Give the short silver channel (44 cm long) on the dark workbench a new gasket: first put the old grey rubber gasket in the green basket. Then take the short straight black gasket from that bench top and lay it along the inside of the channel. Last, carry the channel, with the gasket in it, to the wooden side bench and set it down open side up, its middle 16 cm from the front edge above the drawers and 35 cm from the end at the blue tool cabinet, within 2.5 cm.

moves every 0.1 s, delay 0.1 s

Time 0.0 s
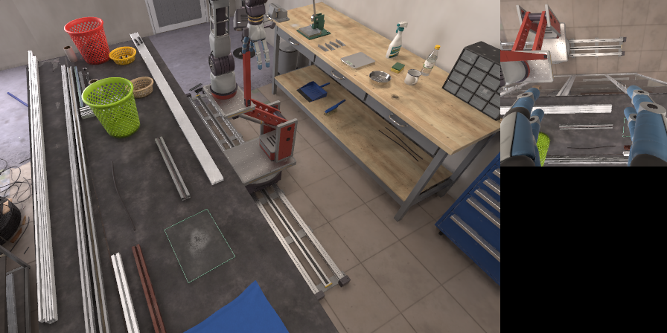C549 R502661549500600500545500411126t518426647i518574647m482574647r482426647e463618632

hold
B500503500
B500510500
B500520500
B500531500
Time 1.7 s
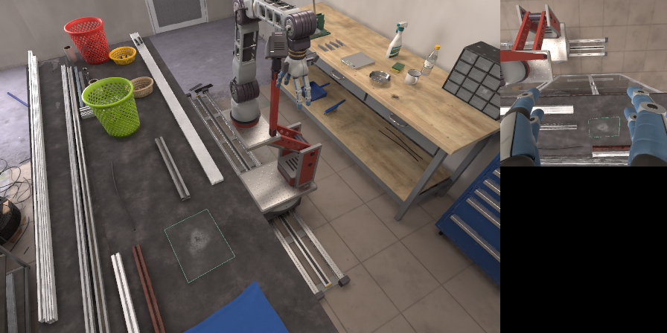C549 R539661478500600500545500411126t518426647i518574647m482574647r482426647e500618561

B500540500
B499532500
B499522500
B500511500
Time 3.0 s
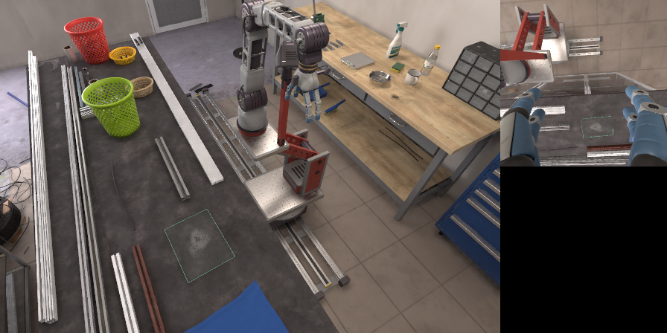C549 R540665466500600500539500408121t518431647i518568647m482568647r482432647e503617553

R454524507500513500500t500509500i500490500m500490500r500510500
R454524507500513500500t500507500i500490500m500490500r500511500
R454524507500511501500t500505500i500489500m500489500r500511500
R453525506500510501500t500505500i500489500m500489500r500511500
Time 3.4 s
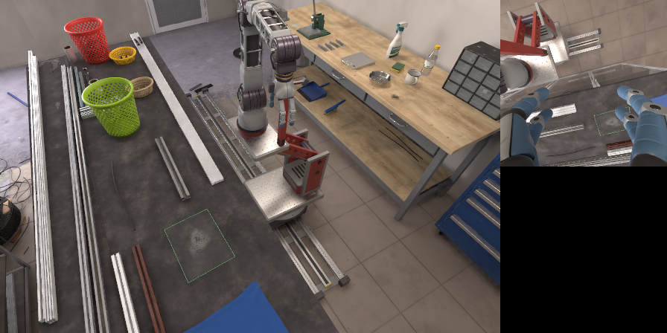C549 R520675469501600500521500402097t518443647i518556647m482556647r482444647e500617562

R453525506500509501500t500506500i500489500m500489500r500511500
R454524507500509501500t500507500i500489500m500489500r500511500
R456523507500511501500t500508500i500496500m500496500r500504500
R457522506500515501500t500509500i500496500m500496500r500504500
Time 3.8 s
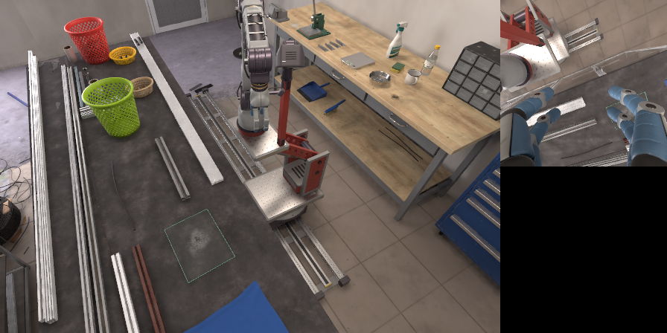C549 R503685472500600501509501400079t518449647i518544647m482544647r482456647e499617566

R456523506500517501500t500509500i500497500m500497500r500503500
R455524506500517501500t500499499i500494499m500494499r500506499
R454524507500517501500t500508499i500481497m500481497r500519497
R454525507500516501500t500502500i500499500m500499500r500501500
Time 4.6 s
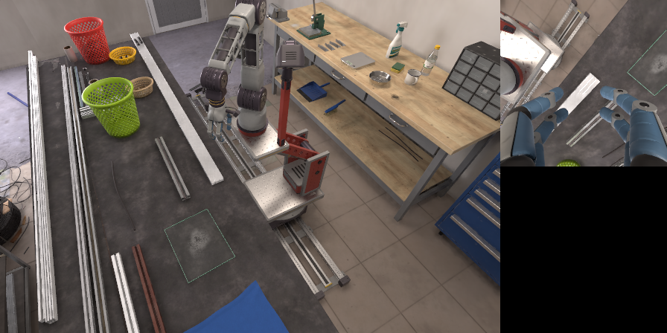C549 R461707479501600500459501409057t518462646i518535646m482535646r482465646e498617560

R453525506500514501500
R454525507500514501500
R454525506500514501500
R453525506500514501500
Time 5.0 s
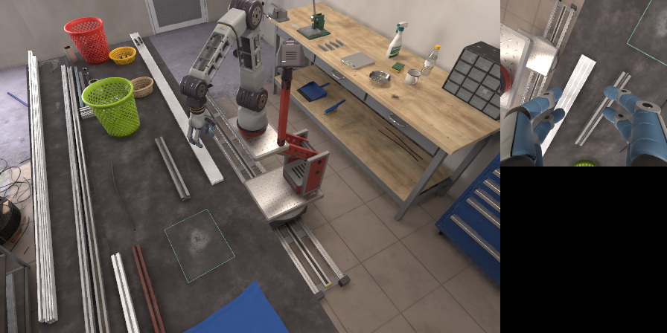C549 R441718483501600500441501420062t518461647i518539647m482539647r482461647e490618551

R453524506500514501500
R454524506500514501500
R454525505500514501500
R454525506500513501500
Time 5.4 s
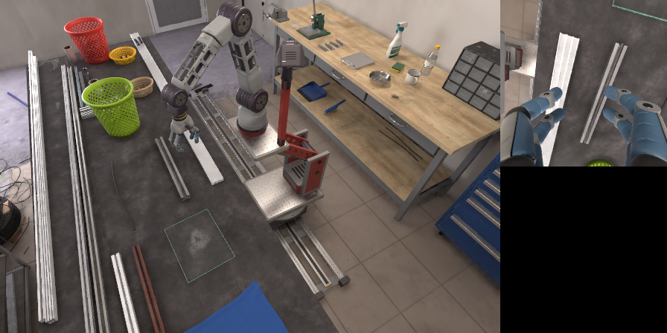C549 R421728486501600500425501434062t518461647i518539647m482539647r482461647e478621542

R455524506500513501500
R458523506500513501500
R466519504500510501500
R476513503500507501500
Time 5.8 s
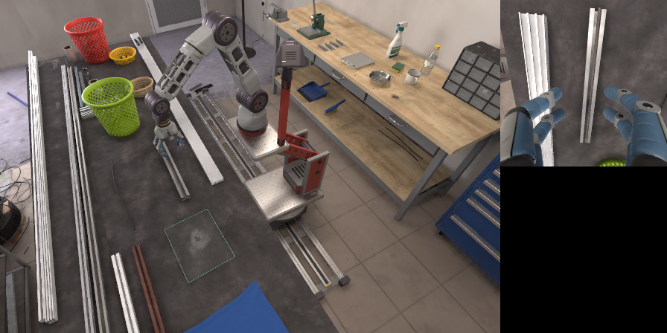C549 R404738489501600500415501448062t518461647i518539646m482539646r482461647e467625537

R488506502
hold
hold
hold
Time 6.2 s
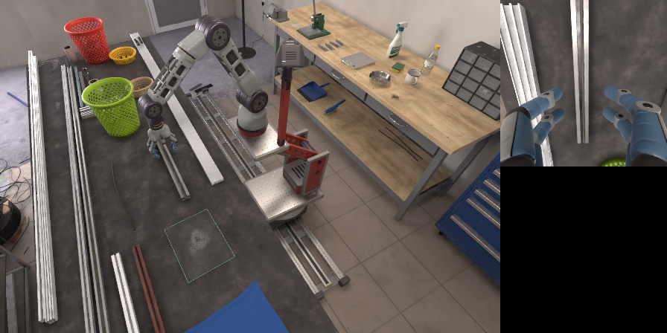C549 R398741490500600500412500453062t518461647i518539647m482539646r482461647e462627535

R500509502500501500500
R499520504
R499531507
R499537508
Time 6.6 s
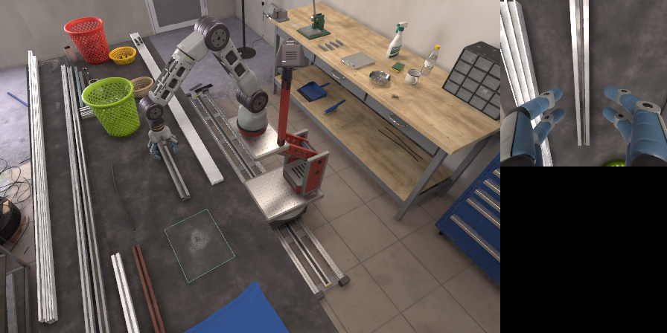C549 R397745491500600501411500454062t518461647i518539647m482539647r482461647e461628535

R499539508
R499536508
R500531505
R500527502
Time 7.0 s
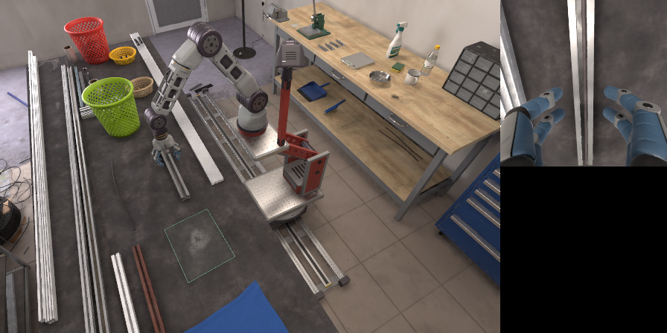C549 R397763494500600500411500454062t518461647i518539647m482539646r482461647e452634530

R500522500
R500518500
R500510500
hold
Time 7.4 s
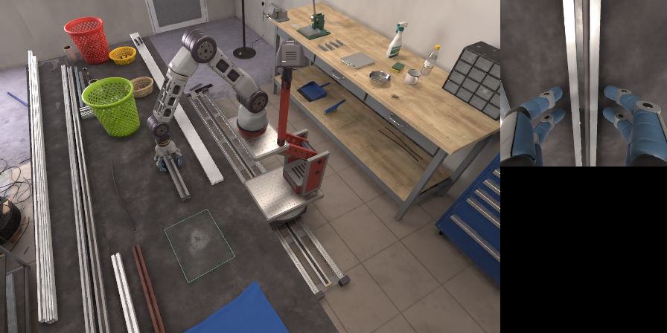C549 R397771495500600500411500454062t518461647i518539647m482539646r482461647e448637528

hold
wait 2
Rt500504500i500497500m500497500r500503500
Rt500505500i500495500m500495500r500505500
Rt500505500
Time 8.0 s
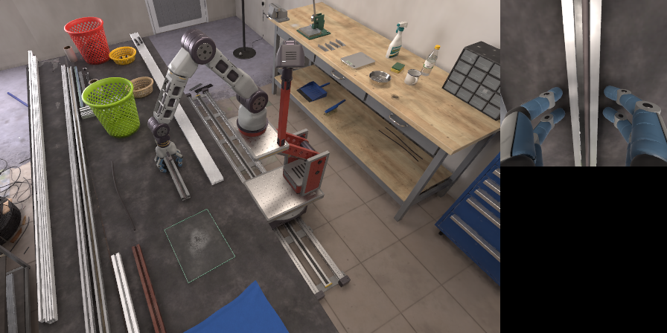C549 R397772495500600500411500454059t518463647i518538647m482538647r482462647e448637527

Rt500505500i500495500m500495500r500505500
Rt500505500i500495500m500495500r500505500
Rt500505500i500495500m500495500r500505500
Rt500505500i500495500m500495500r500505500
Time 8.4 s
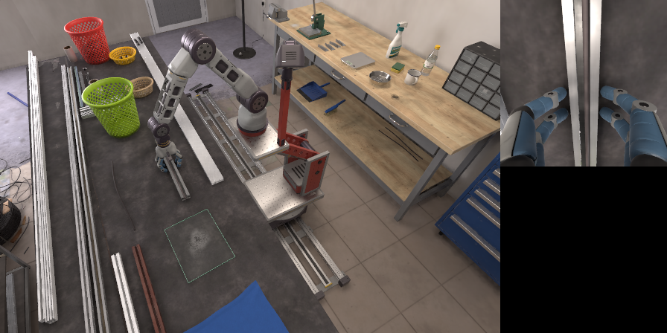C549 R397772495500600500411500454047t518469647i518532647m482532647r482468647e448637527

Rt500505500i500495500m500495500r500505500
Rt500505500i500495500m500495500r500505500
Rt500505500i500495500m500495500r500505500
Rt500500499i500500499m500500499r500505500
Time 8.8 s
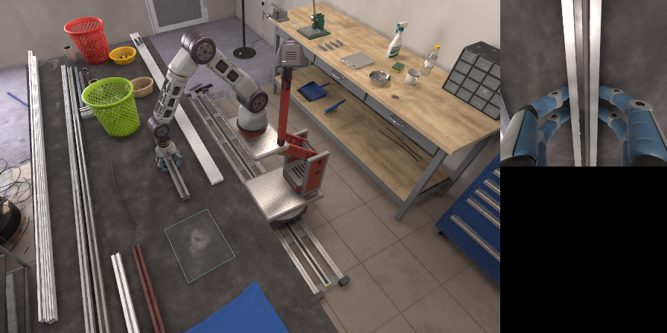C549 R397772495500600500411500454037t518474647i518527647m482527647r482474647e448637528

Rt500506498i500492498m500492498r500508498
R500500500500501500500t500516495i500478493m500478493r500521493
R500500500t500524491i500465486m500465486r500533486
Rt500525490i500464484m500463484r500535484
Rm500464484
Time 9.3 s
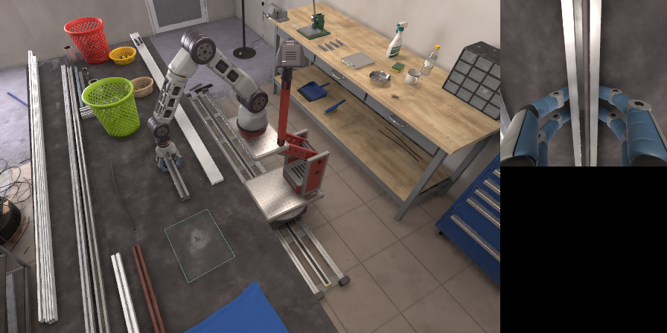C549 R397772495500600500411500455034t518476646i518525646m482525646r482476646e448637527

Rm500465484
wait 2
R500488500
R499474500
R497462500499500500500
R492456500
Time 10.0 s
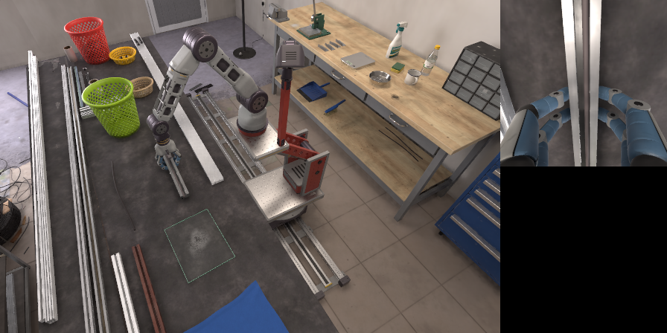C549 R397765495500600500411500455034t518476646i518525646m482525646r482476646e452633531

R487451501499500500500
R483450501499500500500
R480449501498500500500
R479449500
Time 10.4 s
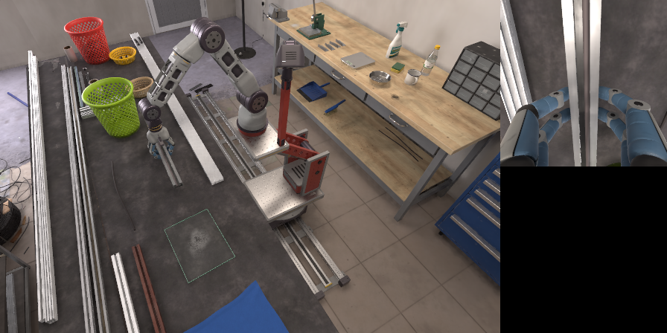C549 R392747495500600499411499455034t518476646i518525646m482525646r482476646e457629536

R479450500499500500500
R479450500498500499500
R478450501
R476452501498500500500
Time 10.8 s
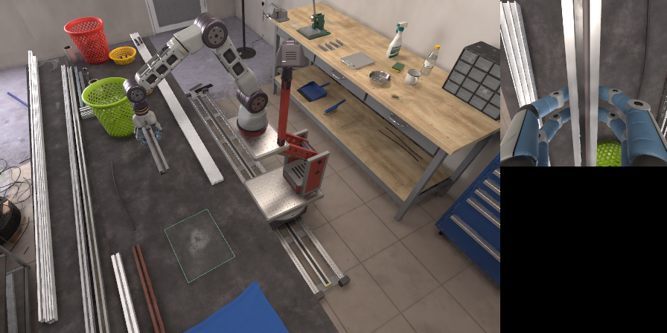C549 R382722495500600495411498455034t518476646i518525646m482525646r482476646e459627541

R472455501498500500500
R467458501497500500500
R460465501497500500500
R455472501496500500500
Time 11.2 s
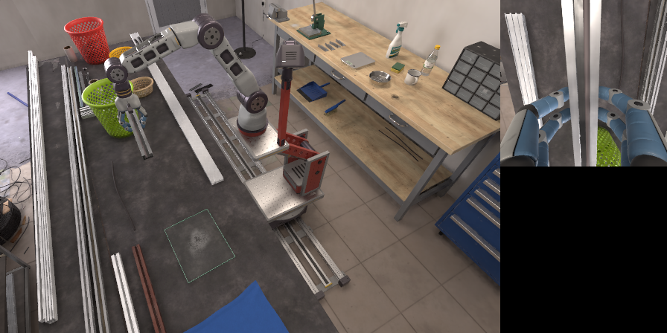C549 R369703496500600492411496455034t518476646i518525646m482525646r482476646e452631540

R451479503495500500500
R451482506494501500500
R460483510491501500500
R471483515487502500500
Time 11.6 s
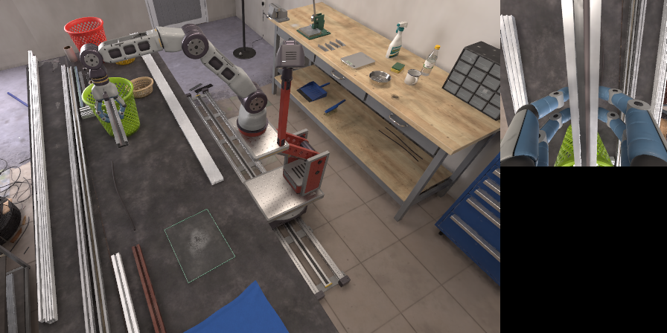C549 R348694498501599484410493456034t518476646i518525646m482525646r482476646e435642540

R481481520483502500500
R485483522482502500500
R487483523482503499500
R488483524482503498500
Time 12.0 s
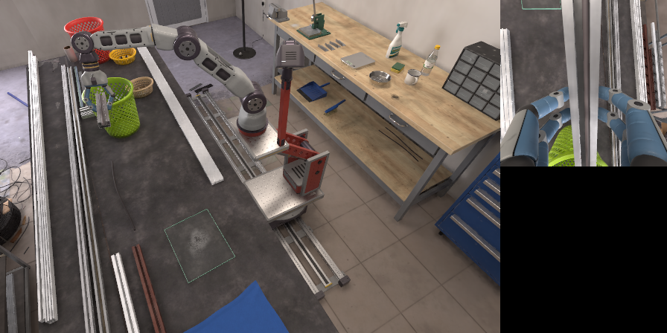C549 R340686506500592460409483462034t518476646i518525646m482525646r482476646e432642550

R488485525482503498500
R488485525482504497500
R488486523482504496500
R488488522484503496500
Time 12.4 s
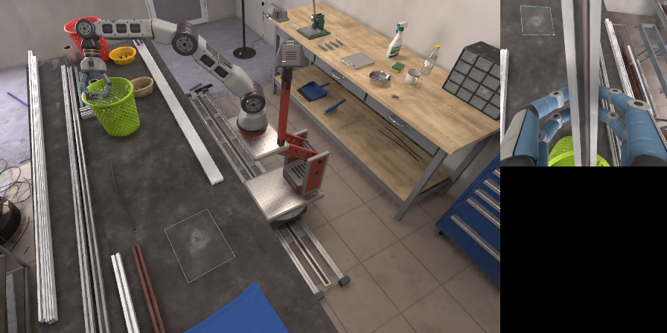C549 R336680515500580440407478470034t518476646i518525646m482525646r482476646e429644558

R491490518487502497500
R493493513490502498500
R496494509493501498500
R496496508495500498500
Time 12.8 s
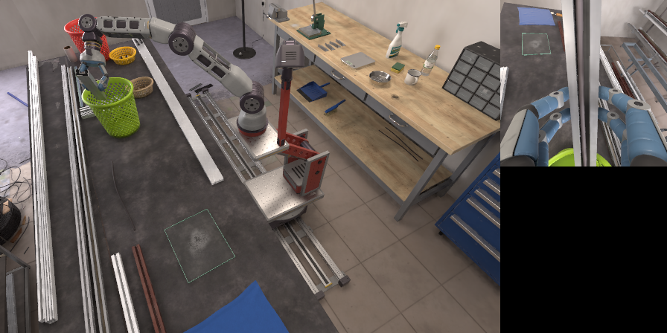C549 R332674523500565424405476479034t518476646i518525646m482525646r482476646e424648566

R496497507496500498500
R497496507497500498500
R497497506497500498500
R498496504497500499500
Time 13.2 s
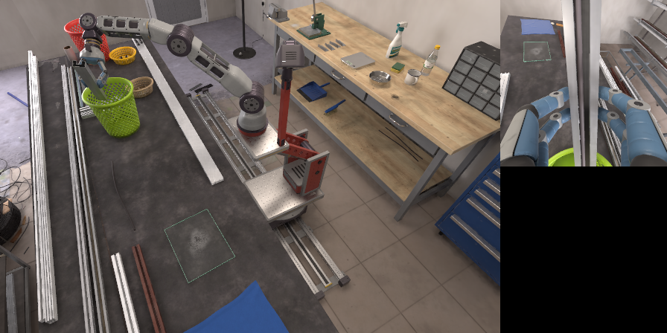C549 R330673526502561421404478480034t518476646i518525646m482525646r482476646e421651568

R502490502498501500500
R506483501498503501500
R510475502498504502500
R512470502498504503500
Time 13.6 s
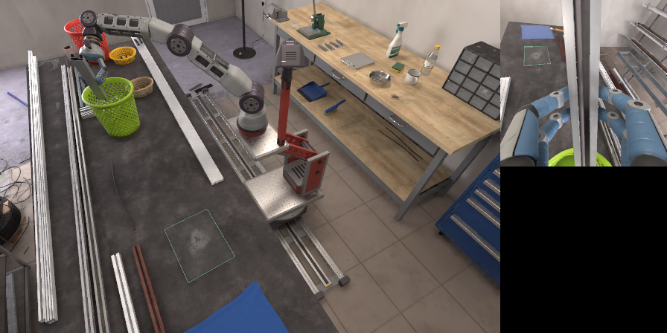C549 R332667526500558419404477484034t518476646i518525646m482525646r482476646e425647569

R512468502498505503500
R512469502498505503500
R510475502498503503500
R507483501498502502500
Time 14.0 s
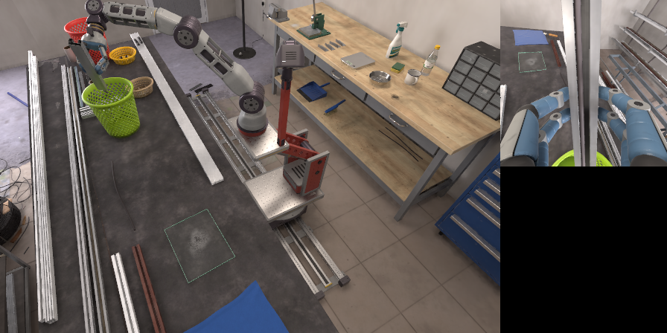C549 R337654527492556417404472491034t518476646i518525646m482525646r482476646e434640569

R503491501
hold
hold
hold
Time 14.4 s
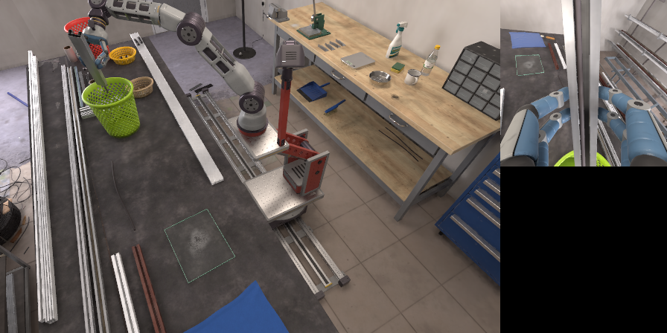C549 R338651527490554417405471493034t518476646i518525646m482525646r482476646e435639569

hold
hold
hold
Rm500465485r500535483
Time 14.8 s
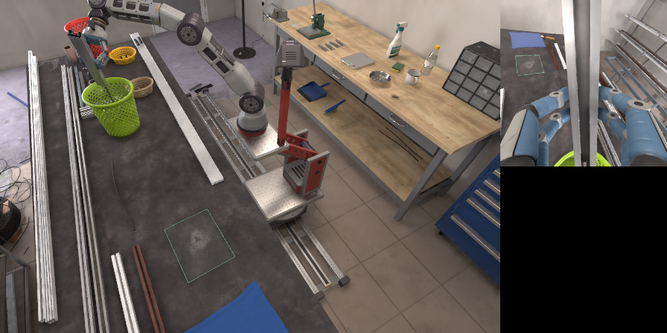C549 R338651527490554417405471493034t518476646i518525646m482525646r482476646e435639569

hold
hold
hold
hold
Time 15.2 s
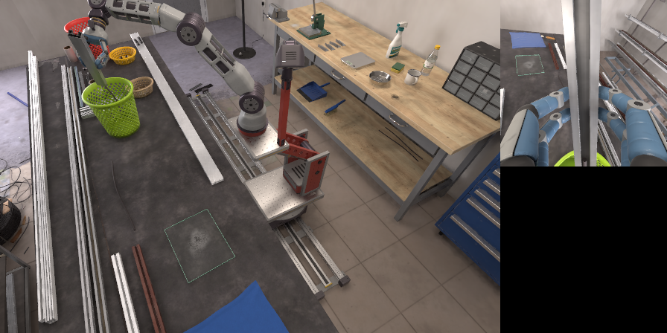C549 R338651527490554417405471493034t518476646i518525646m482525646r482476646e435639569

hold
hold
hold
hold
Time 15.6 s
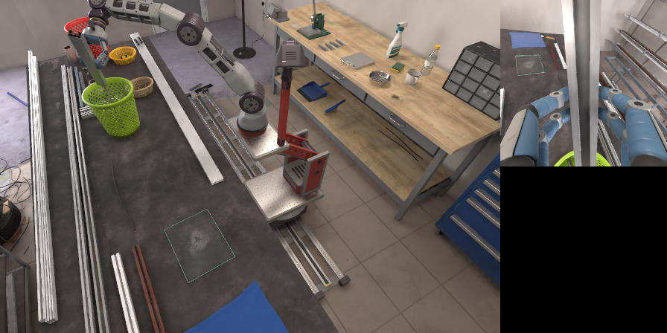C549 R338651527490554417405471493034t518476646i518525646m482525646r482476646e435639569

hold
hold
hold
hold
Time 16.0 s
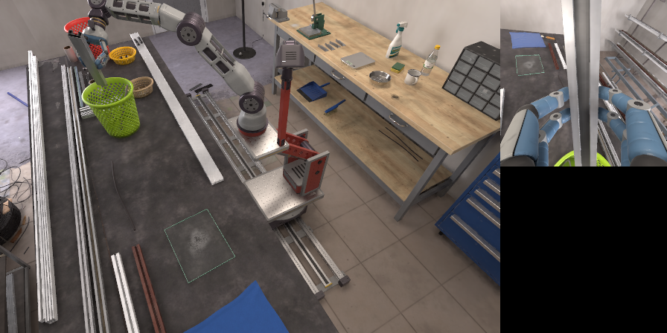C549 R338651527490554417405471493034t518476646i518525646m482525646r482476646e435639569

R509506495503500500500
R519514490507499500500
R528521485511498501500
R532528483513497500500
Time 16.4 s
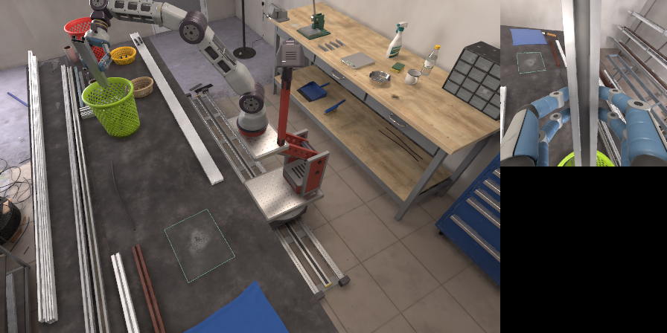C549 R343655524491560420405472490034t518476646i518525646m482525646r482476646e443633566

R537529480514497500500
R538530480515497500500
R538530479515496500500
R537531479515496500500
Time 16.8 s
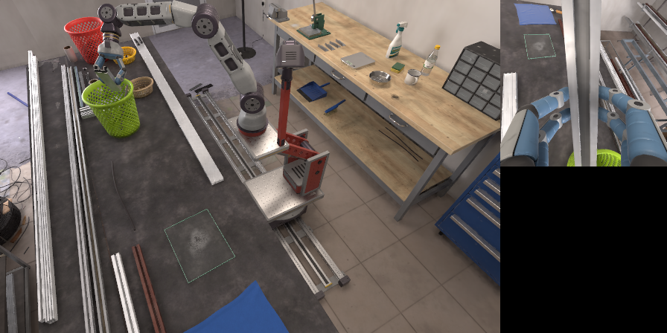C549 R359669516494575434405475480034t518476646i518525646m482525646r482476646e458625560

R538531479515497500500
R538530479515497500500
R538530480515497500500
R537531480515496500500
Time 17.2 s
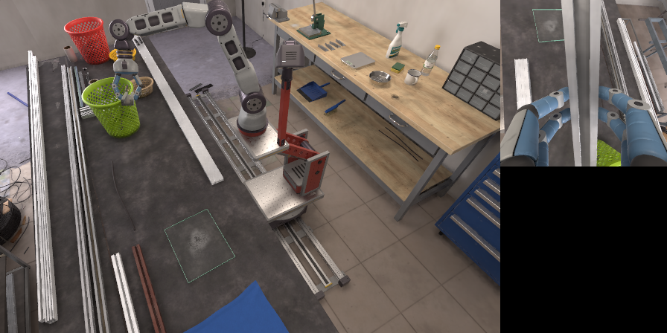C549 R375683507497588452407481470034t518476646i518525646m482525646r482476646e470621555

R536532480515496501500
R533536481515497500500
R529540484514497500500
R524544486513497500500
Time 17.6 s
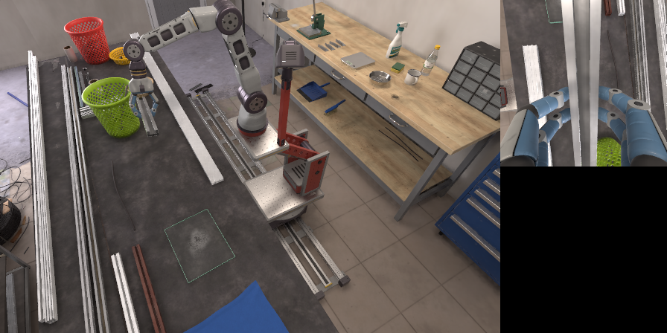C549 R390699499499596473408488462034t518476646i518525646m482525646r482476646e475620551

R518547489510498500500
R512550493507498500500
R507552496505499500500
R503552498505499500500
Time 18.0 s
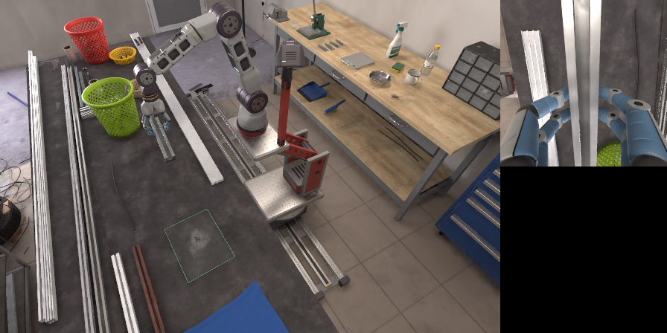C549 R396720495500599486410494458034t518476646i518525646m482525646r482476646e471622546

R501552499505499500500
R500553500505499500500
R501553500505499500500
R500552499505499500500
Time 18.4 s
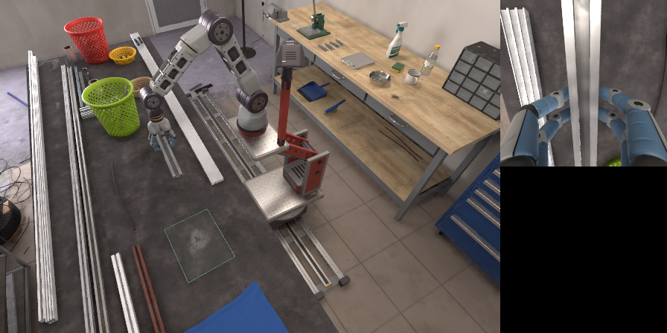C549 R397744495500600494410498456034t518476646i518525646m482525646r482476646e461627538

R500548499504499501500
R500543500503499501500
R501535501
R500528500
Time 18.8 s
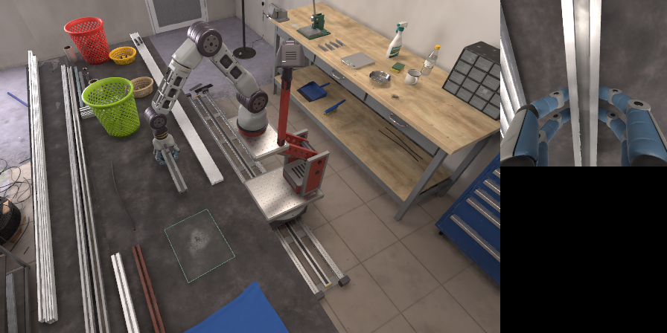C549 R397764495500600500411500455034t518476646i518525646m482525646r482476646e451634530

R500520500
R500514500
R501506500
hold
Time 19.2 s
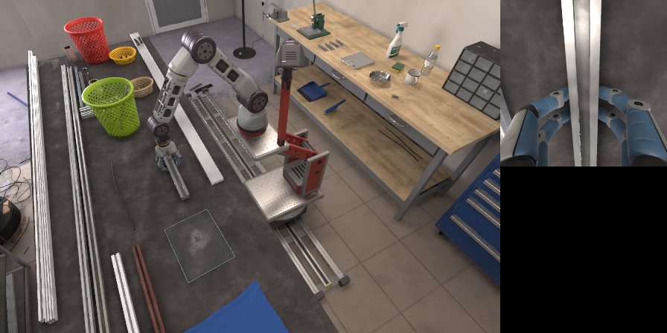C549 R397772495500600500411500455033t518476646i518525646m482525646r482476646e448637528

R500500500
hold
Rt500519493i500473490m500473490r500527489
R500501500t500506498i500490498m500490498r500510497
Rt500499500i500500501m500500501r500500501
Ri500501500m500501500r500499500
hold
Rt500500499i500500499m500500499r500500499
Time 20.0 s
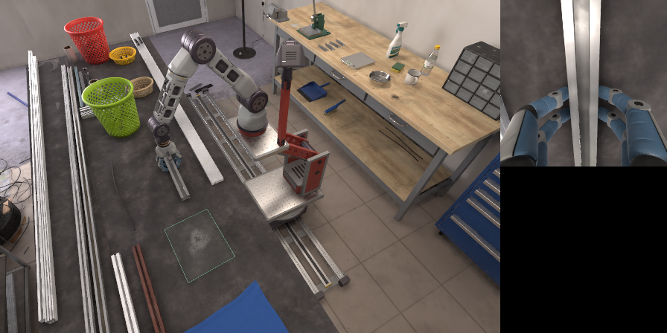C549 R397772495500600500411500455038t518474646i518528647m482528647r482474647e448637528

Rt500498500i500502500m500502500r500498500
R500500500t500493500i500507500m500507500r500493500
Rt500489500i500511500m500511500r500488500
Rt500489500i500510500m500510500r500485500
Rt500494500i500506500m500506500r500492500
